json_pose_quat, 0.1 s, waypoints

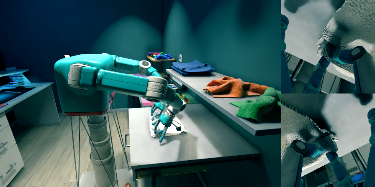R 387 -146 782, -57 1 -82, -81 -18 56, 1, tips 0 -11 120, 75 0 122, 0 4 124, -80 0 120. L 394 73 780, -56 1 -83, 81 -20 -55, 0, tips 0 11 120, 75 0 122, 0 -3 123, -79 0 121. Base. Camera 267 -899 1298, 4 94 -33, 100 -5 -3
{"right": {"position": [0.387, -0.146, 0.782], "rotation": [0.188, 0.732, -0.612, -0.233], "gripper": 0.001, "thumb": [0.000, -0.011, 0.120], "index": [0.075, 0.000, 0.122], "middle": [0.000, 0.004, 0.124], "ring": [-0.080, 0.000, 0.120]}, "left": {"position": [0.394, 0.073, 0.780], "rotation": [0.189, -0.740, -0.605, 0.224], "gripper": 0.000, "thumb": [0.000, 0.011, 0.120], "index": [0.075, 0.000, 0.122], "middle": [0.000, -0.003, 0.123], "ring": [-0.079, 0.000, 0.121]}, "base": [0.000, 0.000, 0.000]}

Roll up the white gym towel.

{"right": {"position": [0.380, -0.147, 0.782], "rotation": [0.190, 0.732, -0.611, -0.232], "gripper": 0.000, "thumb": [0.000, 0.012, 0.104], "index": [0.075, 0.000, 0.121], "middle": [0.000, -0.034, 0.084], "ring": [-0.084, 0.000, 0.118]}, "left": {"position": [0.387, 0.074, 0.780], "rotation": [0.193, -0.738, -0.606, 0.226], "thumb": [0.000, -0.011, 0.103], "middle": [0.000, 0.033, 0.086]}, "base": [0.000, 0.000, 0.001]}
